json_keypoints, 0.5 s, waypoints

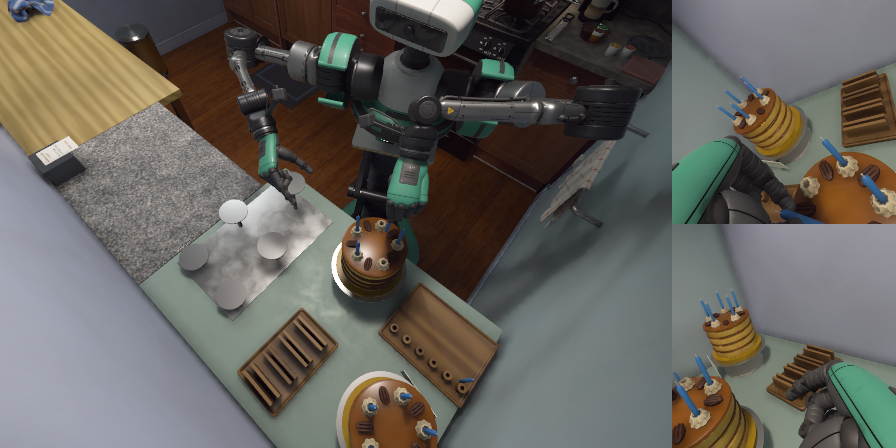R 406 -193 277, 8 75 -65, 100 -8 3, 60, tips 15 -5 124, 15 98 125, 6 44 74, -10 40 66, -22 39 60. L 450 39 313, 6 3 -100, -100 -5 -6, 0, tips 15 -36 124, 16 -55 125, 7 -45 63, -10 -43 56, -22 -41 51. Base. Camera 824 11 887, -48 -13 -87, -28 96 1
{"right": {"points": [396.8, -283.7, 355.4, 366.2, -190.1, 275.9, 446.2, -196.2, 278.5], "thumb": [14.7, -4.5, 124.4], "index": [14.8, 97.8, 125.4], "middle": [6.0, 43.7, 74.1], "ring": [-9.6, 40.1, 65.7], "little": [-21.7, 39.3, 59.6]}, "left": {"points": [442.9, 35.0, 432.7, 440.4, 38.0, 312.4, 460.4, 39.1, 313.6], "thumb": [15.5, -36.2, 124.0], "index": [16.2, -55.3, 125.1], "middle": [6.5, -44.6, 62.8], "ring": [-10.1, -43.2, 55.9], "little": [-22.0, -41.3, 51.2]}, "base": [0.0, 0.0, 0.000]}

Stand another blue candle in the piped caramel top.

{"right": {"points": [396.4, -283.1, 356.0, 365.5, -189.4, 276.5, 446.3, -195.7, 279.1], "thumb": [15.0, -4.4, 124.2], "middle": [6.1, 43.8, 73.5], "ring": [-9.6, 40.2, 65.2], "little": [-21.5, 39.3, 59.6]}, "left": {"points": [416.9, 21.2, 422.5, 413.9, 24.1, 302.1, 433.9, 25.2, 303.3], "thumb": [16.6, -40.9, 122.6], "index": [16.7, -50.5, 123.5], "middle": [6.5, -44.6, 65.4], "ring": [-10.0, -41.9, 58.6], "little": [-21.3, -41.5, 51.8]}, "base": [-0.1, 0.2, 0.001]}
